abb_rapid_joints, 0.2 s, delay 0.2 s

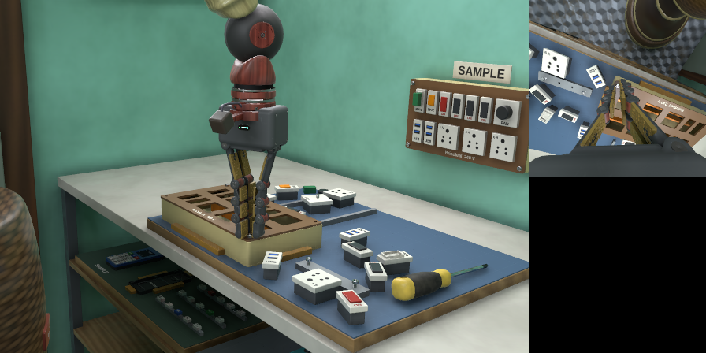R joints -3 5 38 104 0 32 -44, 500 29 83, 1 0 -100, -74 67 0, 8. Torso joints 217. Camera 304 -818 380, 24 94 -25, 97 -24 2
MoveAbsJ [-3.4,5.4,37.7,103.9,0.1,32.4,-44.4], vmax, fine, tool0;
g_MoveTo 7.8;
Set_torso [217.5];

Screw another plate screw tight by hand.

MoveAbsJ [-2.5,5.4,37.6,103.9,0.6,32.4,11.4], vmax, fine, tool0;
g_MoveTo 7.5;
